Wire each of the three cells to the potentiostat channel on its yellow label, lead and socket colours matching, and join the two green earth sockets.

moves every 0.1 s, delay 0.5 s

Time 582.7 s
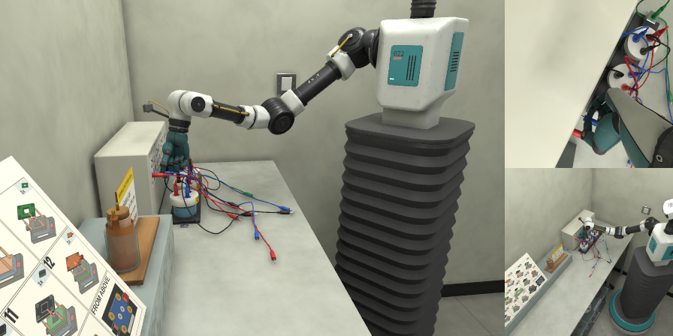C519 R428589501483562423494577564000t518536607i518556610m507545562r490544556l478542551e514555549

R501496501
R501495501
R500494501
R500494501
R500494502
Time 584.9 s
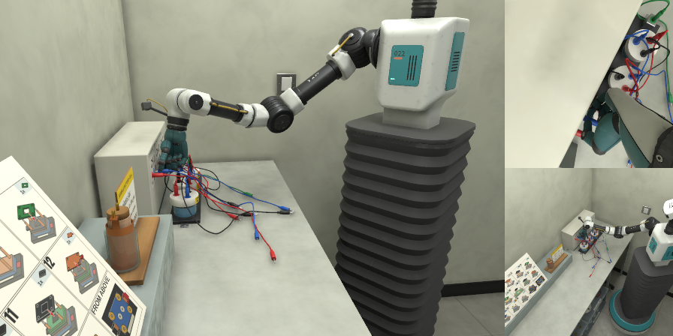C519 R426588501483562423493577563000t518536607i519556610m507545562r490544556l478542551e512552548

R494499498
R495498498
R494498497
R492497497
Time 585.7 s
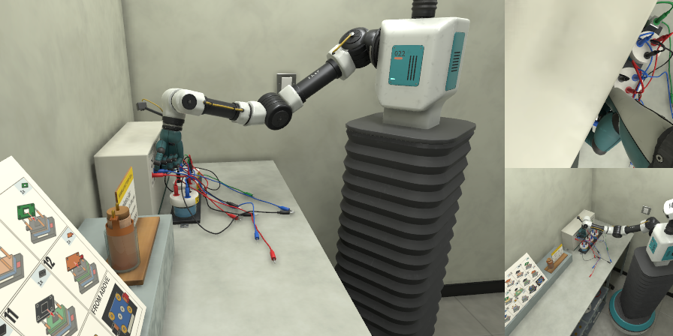C519 R424588501483562423494577564000t517536607i518556610m507545562r490544556l478542551e510550545

hold
hold
hold
hold
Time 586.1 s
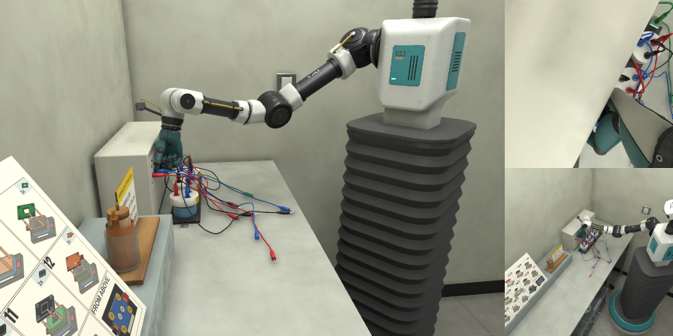C519 R423588501484562424495577564000t515537607i518556610m507545562r490544556l478542551e510548543

R500499499500499501500t504523484i505477482
Rt502511494i502488493
R501498500t500499500i500501500
Rt500497500i500502500
R501495502t499495500i498504500
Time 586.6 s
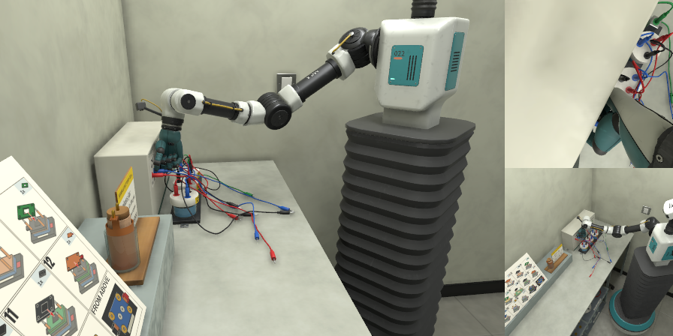C519 R423588501483562424495577564000t516536607i519556609m507545562r490544556l478542551e510550545

R504490505t500492501i499509499m500499504r500499502l500499501
R510480514t501496500i499509498m500498507r500498505l501498505
R514471521500498500500t501498499i498506498m500499509r500496505l500499504
R516471522501489502500t501498499r500498506l501498504
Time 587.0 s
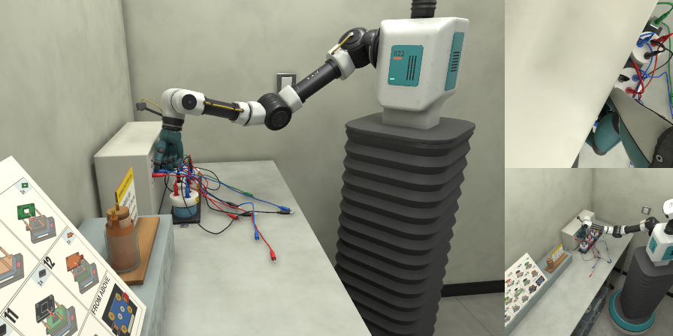C519 R424588501484562424494577564000t517536607i521556610m507545562r490544556l478542551e511550545

R515475519503479504500t500498500i499501500m499501505r500500504l501499504
R515482514504473505500r500501503l501499504
R514486510503471506500r500500502
R514490507502471506500m500500501r500500502
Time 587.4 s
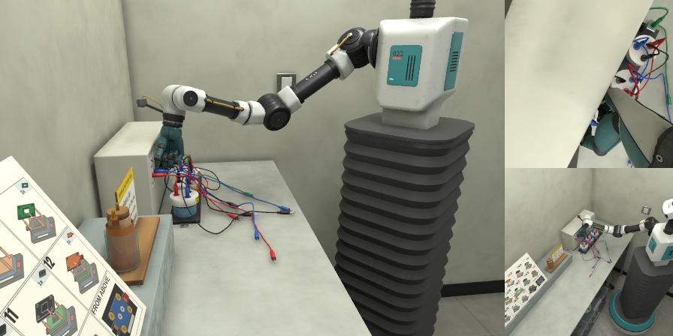C519 R424584503483562424494577564010t516529607i519564609m507543566r490542558l478541552e511551550

R515492507502471507500l500500501
R515494506502471507500r500500501
R515496506502471508500
R515498505502472508500
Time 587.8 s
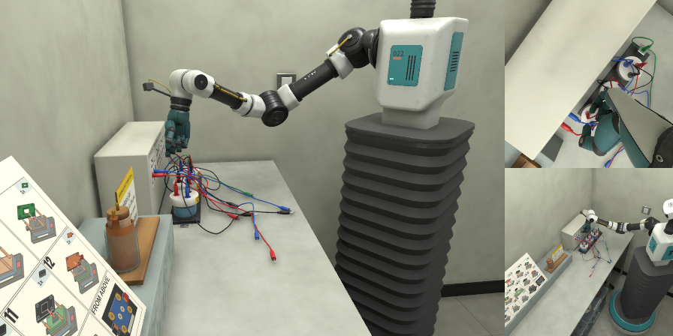C519 R431575512499565424474574563013t517527607i517567608m506544573r490541564l479539558e510550563

R515499504501472508500
R515501503501472508500
R516503503501472508500
R517504503500471508500
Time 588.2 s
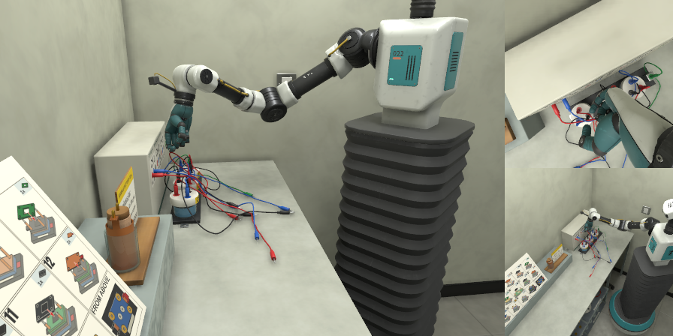C519 R437572515524568431444568547013t517527607i517567608m506544574r490541566l479539560e510548571

R516504503500471508500
R516506503499471509500
R516507502499472509500
R517509502499472509500
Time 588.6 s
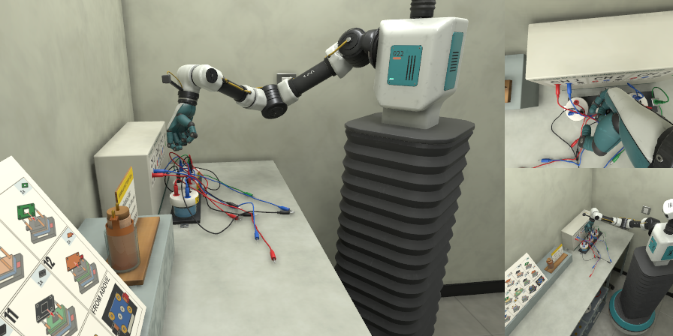C519 R445573517542574448420558517013t517527607i517567608m506544574r490541566l479539560e512547580

R517510502498472509500
R516512502497472509500
R516513502497472510500
R517515501497472510500
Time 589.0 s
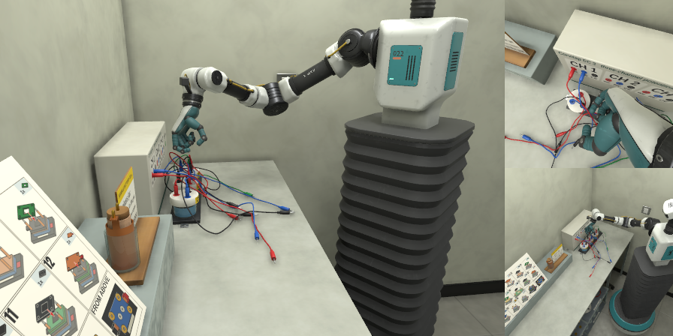C519 R451576520551580468414547482013t517527607i517567608m506544574r490541566l479539560e514545586

R517517501496473510500
R517520501495474511500
R516523502494474512500
R516526501493474513500
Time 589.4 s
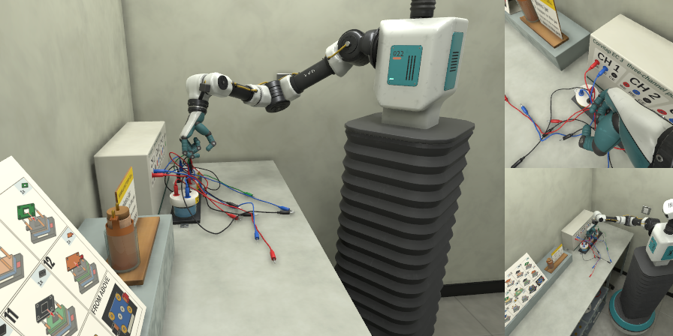C519 R457581521550585484421537451013t517527607i517567608m506544574r490541566l479539560e515544591

R514530501492476513500
R511537501492482513500
R507541501493488511500
R504532500496494507500
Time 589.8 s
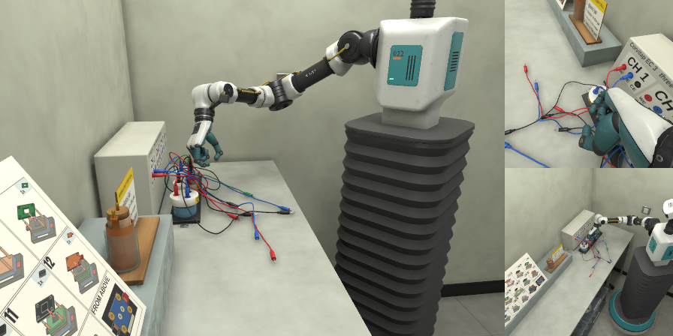C519 R464590522538593498445521419013t517527607i517567608m506544574r490541566l479539560e519544597

R501519499
R500507498
R501501499500500500500
hold
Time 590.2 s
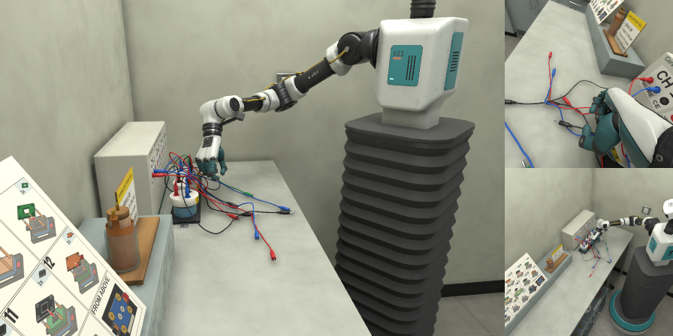C519 R468602523523597498469505405013t517527607i517567608m506544574r490541566l479539560e523546600

hold
hold
R508505497
R516512495500501501500
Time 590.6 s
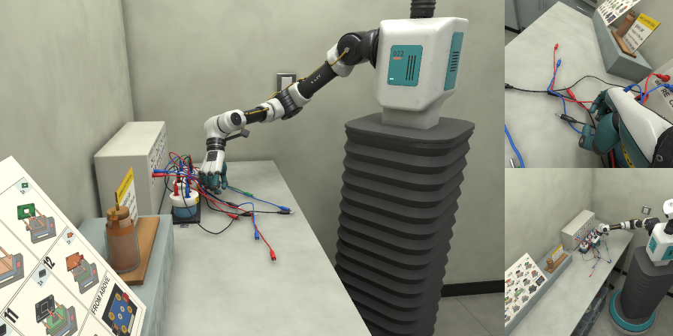C519 R468612523517598495473500404013t517527607i517567608m506544574r490541566l479539560e527553597

R519515495501501502500
R517515496501501502500
R513515497
R509515497
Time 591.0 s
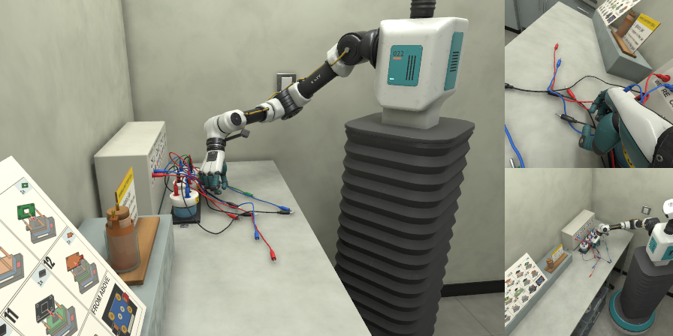C519 R468612523517598495474500404013t517527607i517567608m506544574r490541566l479539560e527552598

R505512498
R503509499
R501503499
hold
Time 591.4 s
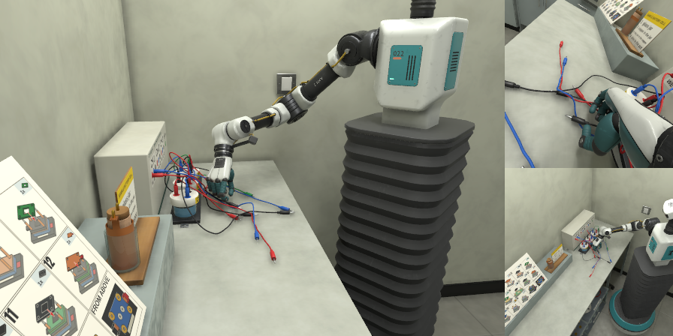C519 R475618521515599496472500404013t517527607i517567608m506544574r490541566l479539560e532557598

hold
Rt501505500i501495500
hold
Ri500495500
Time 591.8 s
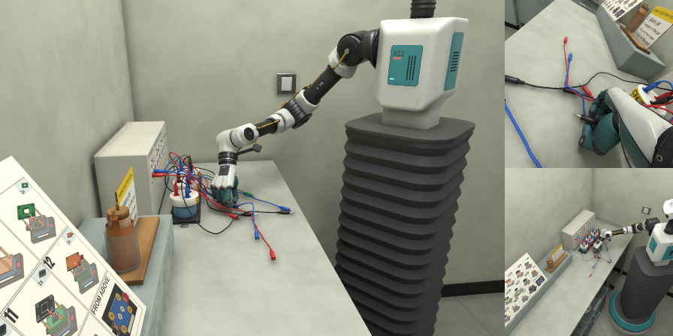C519 R477624521515599495472500404013t517527607i517567608m506544574r490541566l479539560e535561596

Ri500495500
Rt500501500i501495500
Rt500502500i501494500
Rt500503500i501494500
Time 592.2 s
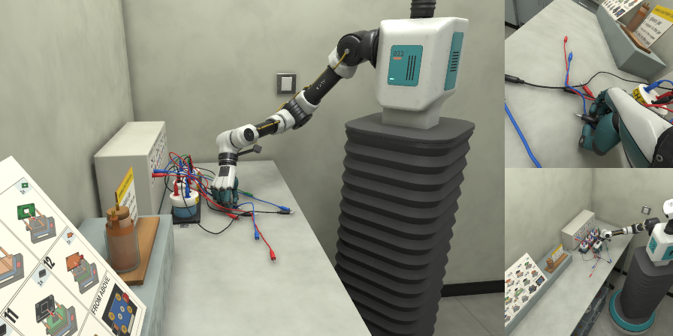C519 R477624521515599495472500404012t517528607i517566608m506544574r490541566l479539560e536561596

Rt499504500i500495500
Rt500504497i500495497
Rt501513492i502487491m500500497r500500497l500501498
Rt501510494i502490493l501500497
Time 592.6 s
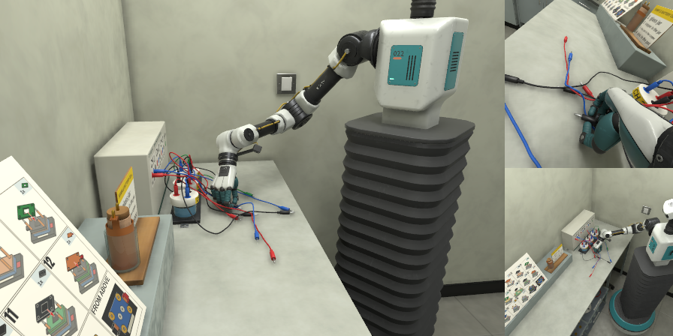C519 R477624521515599495472500404004t518532607i519559608m506544574r490541566l479539560e536561596

Rm500500497r500500497l501500497
Rt501510495i501489494m500500497r500500497l500500498
Rt501511494m500500497l500501498
Rt502512494i503488493m500500497r500500497l500501498
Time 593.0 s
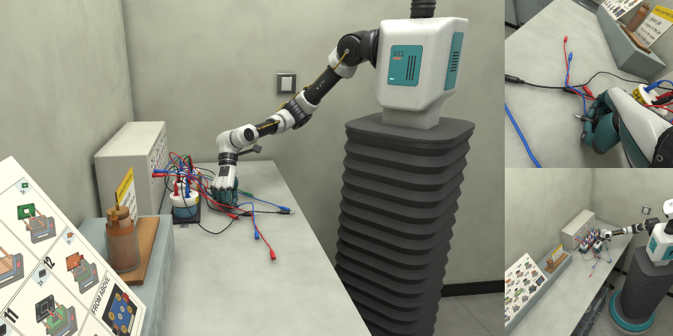C519 R477624521515599495472500404001t517534607i519556609m506544574r490541566l479539560e536561596

Rt502513493i503487492m500500497r500500497l501501498
Rm500500497l500501498
R500499499m500500497r500501497l500501498
hold
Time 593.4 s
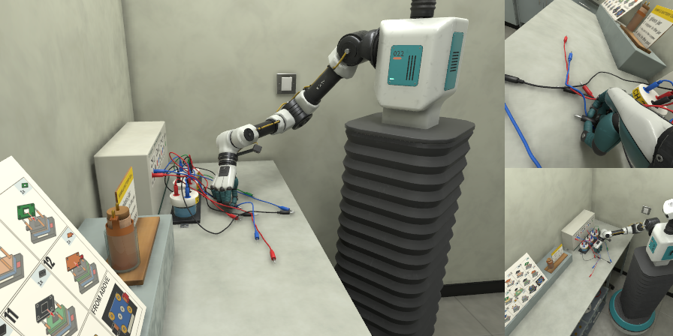C519 R477624521515599495472500404000t517534606i519555608m506544570r490540562l479539556e536561596

Rm500501498l500501498
Rm500501498r499501499
hold
hold
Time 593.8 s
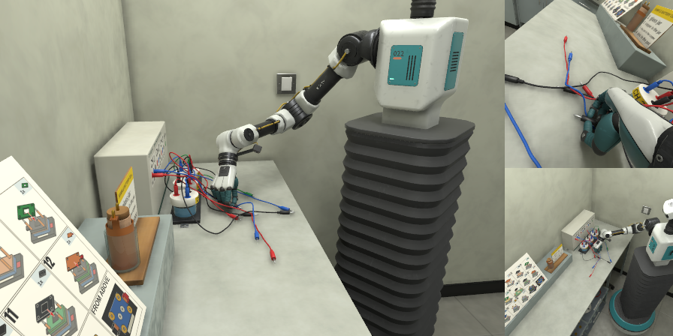C519 R477624521515599495472500404000t517534607i519555609m506544566r490541559l479540554e536561596

R501493499
R501484499
R500468500
R500456500501502500500
R498451499505508496500t502514492i503486491r500501499
R496456497508514492500t502517490i504484489
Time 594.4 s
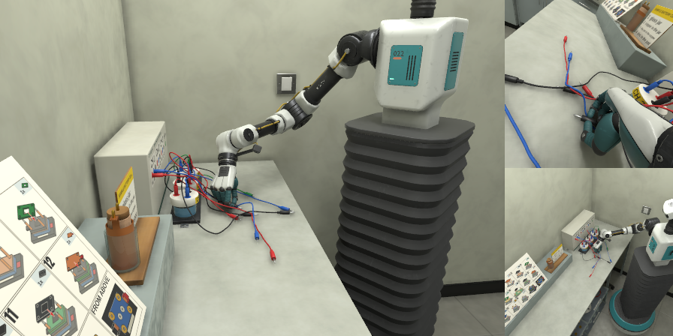C519 R477624521515599495472500404001t517534607i519555609m506545563r490542557l478542551e536561595

R492464496509520490500t502519488i504482487
R490474496508525490500t502518489i504483488
R489480497507527491500t501516491i503485490m500501499l500500499
R489483497505528492500t501513493i503487492
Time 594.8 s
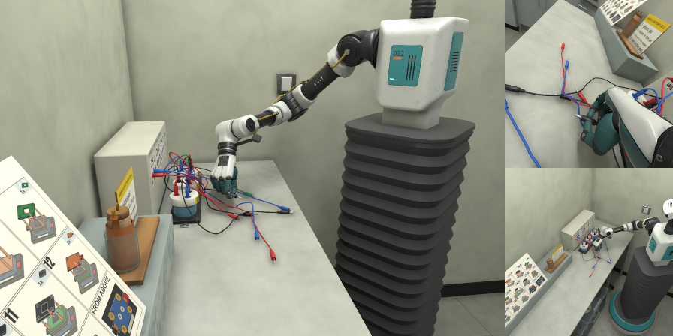C519 R477611521515599496470501405001t518534607i519555609m506545563r490542556l478542551e529550603

R489486497504528493500
R489487497503529493500
R490488497502529493500
R490488497501529494500
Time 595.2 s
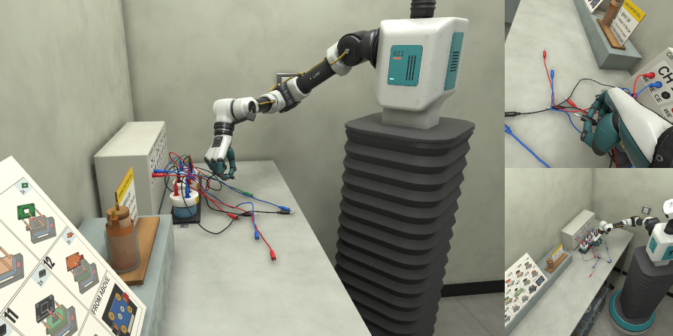C519 R474598520527596501448516416000t518535607i519555609m506545563r490543556l478542551e525547602

R489489496500529495500
R489490497500529495500
R490491497499529495500
R490491497498529496500
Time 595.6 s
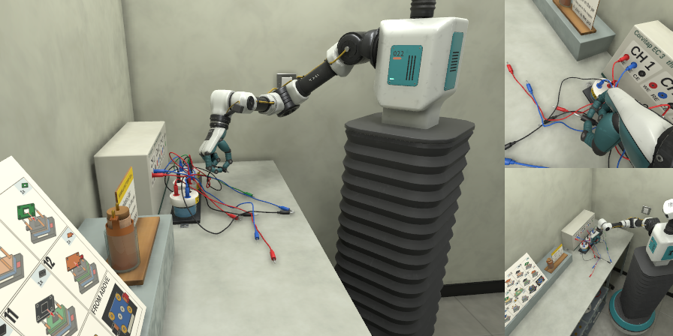C519 R469592519537592492419528448001t518535607i519555609m506546562r490543556l478542550e524551596

R490492497498529496500
R490492497498529496500
R490493496497529496500
R490493496496529497500
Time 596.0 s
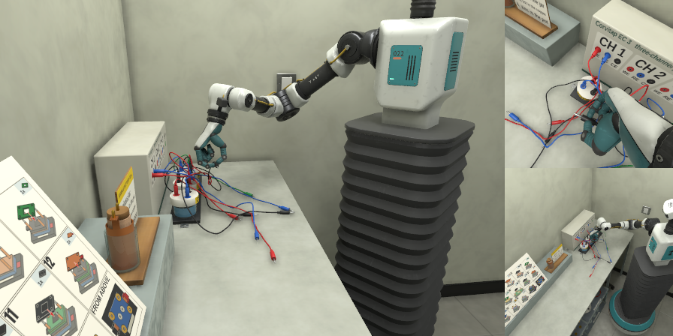C519 R465588517539590478408535481001t518535607i519555609m506546562r490543556l478542550e523553592

R490493497496529497500
R490494497495528497500
R489495497495529498500
R490496497495528498500
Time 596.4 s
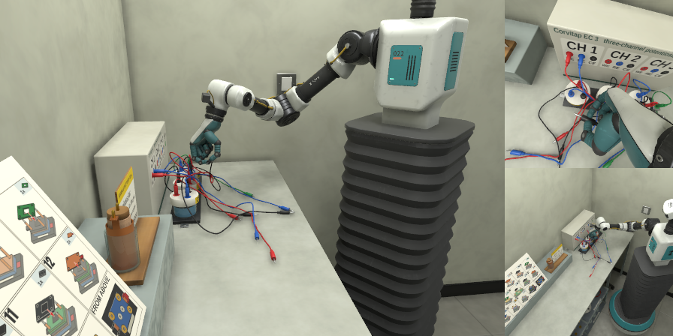C519 R460585516531586461410541518001t518535607i519555609m506546562r490543556l478542550e523557586

R490496497494528498500
R489497497493529499500
R489499497493529499500
R489500496493529499500
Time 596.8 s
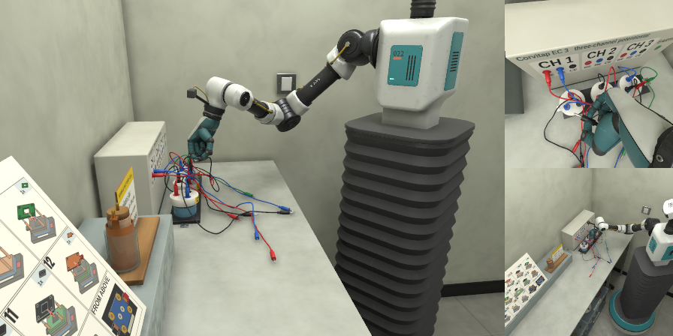C519 R454583514515582445427547550001t518535607i519555609m506546562r490543556l478542550e523560579

R487502496492528500500
R485505496492526500500
R478511496495518500500
R473515496498509500500
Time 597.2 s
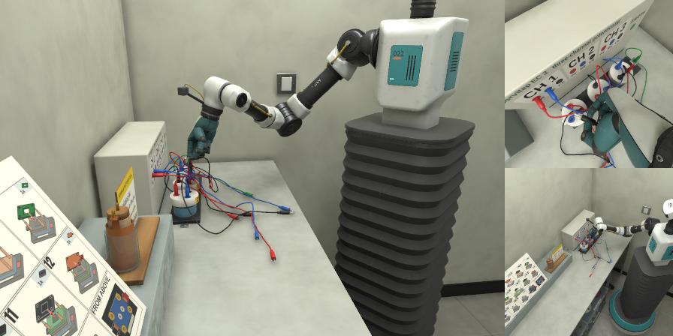C519 R449582513492577436454554571001t518535607i519555609m506546562r490543556l478542550e523563572

R478513497t502514493i503486491m500499501l501500501
R487508498t502516491i504484489
R496502500500500501500t502518489i504482487
Rt501514492i503485490m500501499
